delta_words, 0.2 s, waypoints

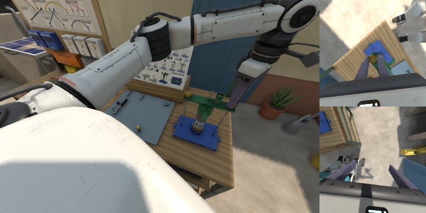R 459 184 -159, 0 100 0, 71 0 -70, 128. L 279 292 308, 0 100 0, -79 0 -61, 29. Base. Head 45 46. Camera 551, 0 71 70, 100 0 0

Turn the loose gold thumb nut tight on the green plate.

R right 0 L near 2 cw 27 close 29 B500500500
